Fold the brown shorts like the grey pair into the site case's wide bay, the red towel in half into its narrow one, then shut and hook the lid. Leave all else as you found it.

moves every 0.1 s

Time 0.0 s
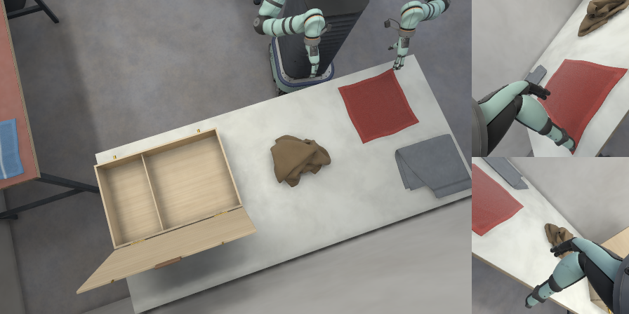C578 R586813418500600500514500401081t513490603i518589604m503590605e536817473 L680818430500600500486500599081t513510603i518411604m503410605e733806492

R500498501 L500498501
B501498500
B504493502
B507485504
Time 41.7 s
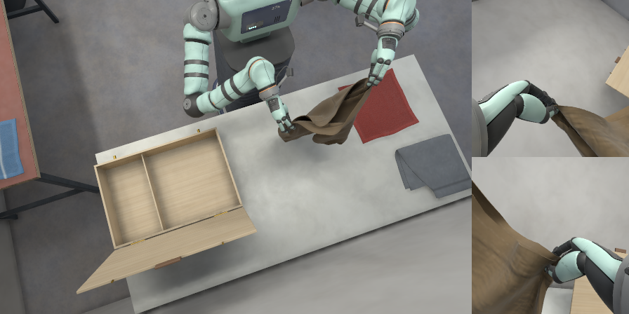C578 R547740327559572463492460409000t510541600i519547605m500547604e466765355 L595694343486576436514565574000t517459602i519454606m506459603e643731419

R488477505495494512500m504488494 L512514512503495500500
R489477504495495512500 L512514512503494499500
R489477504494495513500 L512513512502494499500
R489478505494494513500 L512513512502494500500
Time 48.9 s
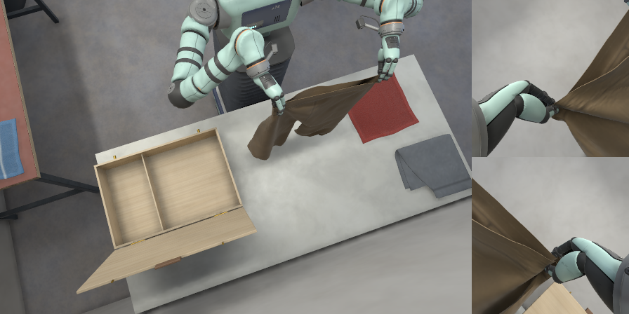C578 R533714332523586455540450424000t511541600i520546605m508552607e459736353 L612714357502582443496557582000t517459602i519453606m506459603e654737438

hold
hold
hold
hold
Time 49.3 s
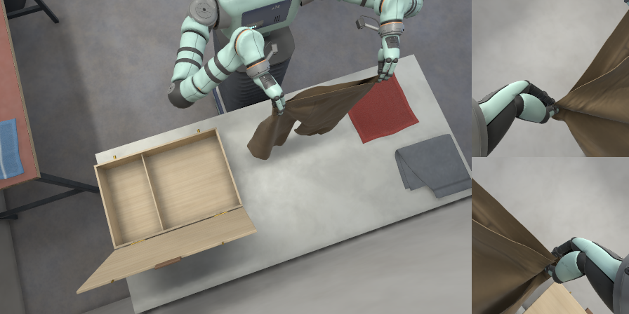C578 R533714332523586455540450424000t511541600i520546605m508552607e459736353 L612714357502582443496557582000t517459602i519453606m506459603e654737438

hold
hold
hold
hold
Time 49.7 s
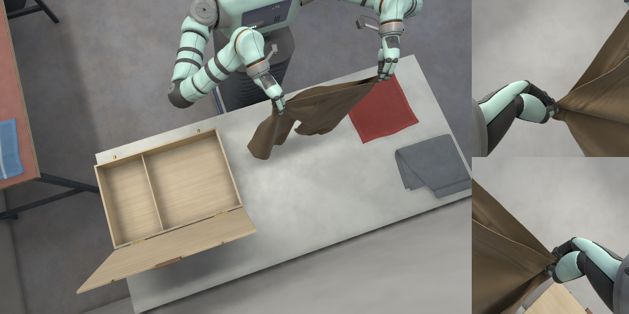C578 R533714332523586455540450424000t511541600i520546605m508552607e459736353 L612714357502582443496557582000t517459602i519453606m506459603e654737438

hold
hold
hold
hold
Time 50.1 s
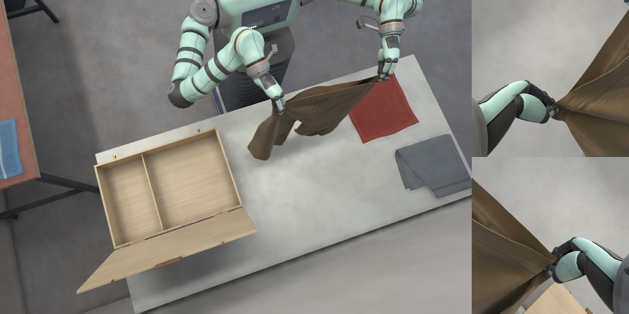C578 R533714332523586455540450424000t511541600i520546605m508552607e459736353 L612714357502582443496557582000t517459602i519453606m506459603e654737438

hold
hold
hold
hold
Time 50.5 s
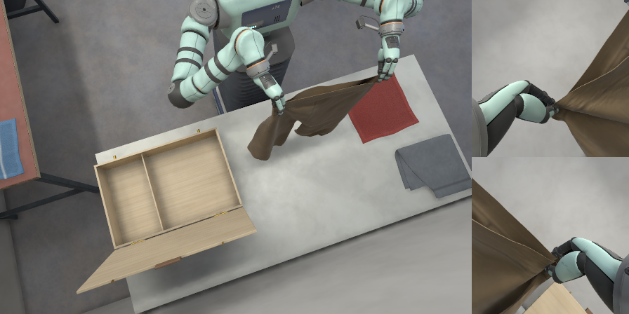C578 R533714332523586455540450424000t511541600i520546605m508552607e459736353 L612714357502582443496557582000t517459602i519453606m506459603e654737438

hold
hold
hold
hold
hold
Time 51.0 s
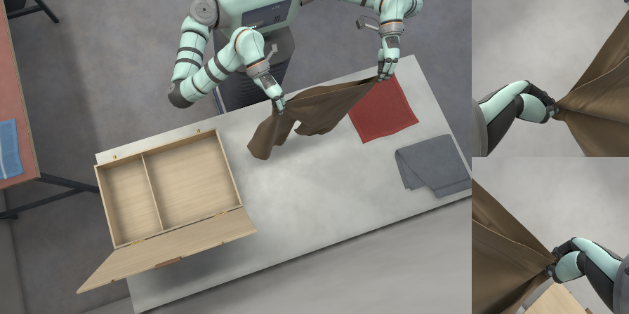C578 R533714332523586455540450424000t511541600i520546605m508552607e459736353 L612714357502582443496557582000t517459602i519453606m506459603e654737438

hold
hold
hold
hold
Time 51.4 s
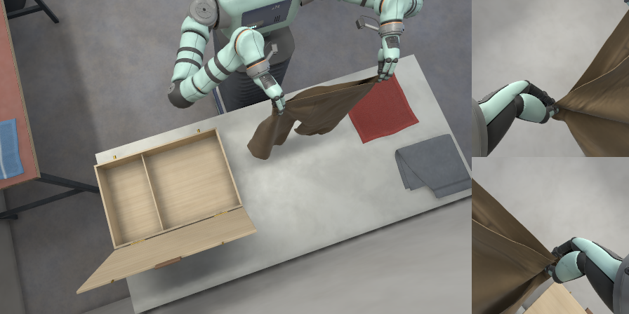C578 R533714332523586455540450424000t511541600i520546605m508552607e459736353 L612714357502582443496557582000t517459602i519453606m506459603e654737438

hold
hold
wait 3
B495500500
B485500500
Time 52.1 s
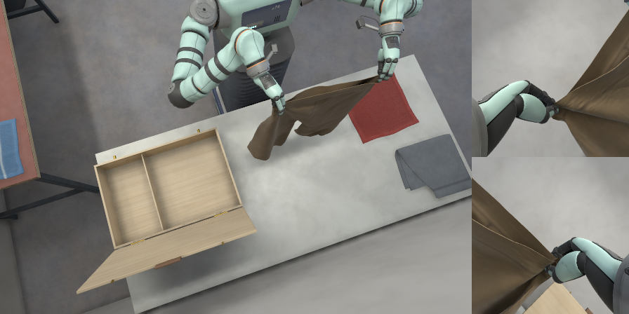C578 R533714331523586455541450424000t511541600i520546605m508552607e459736354 L612714356502582443496557582000t517459602i519453606m506459603e654737439

B473500500
B462501500
B453501500
B446501500
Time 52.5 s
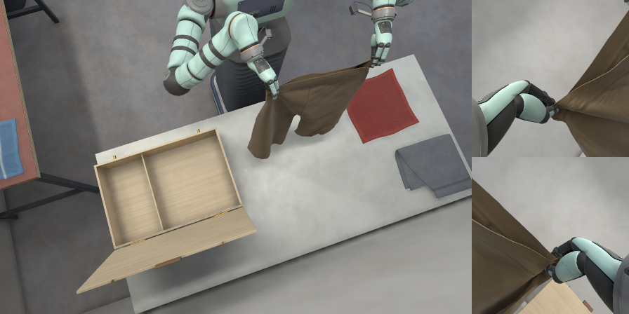C578 R528714347523586455540450424000t511541600i520546605m508552607e453735369 L607714372502582443496557582000t517459602i519453606m506459603e650737455

B440500500
B437500499
B436501499
B436501500
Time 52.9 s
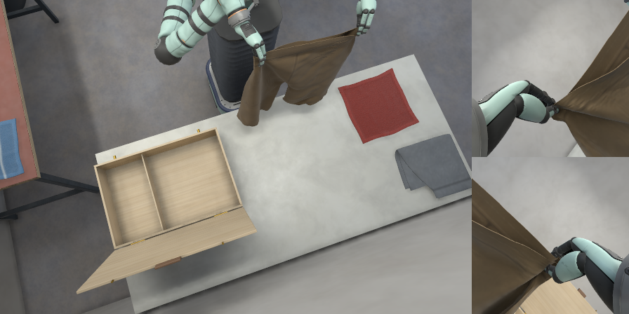C578 R519714373523586455540450424000t511541600i520546605m508552607e445736395 L598714398502582443496557582000t517459602i519453606m506459603e641737480

B439501500
B445501500
B452501500
B461500500
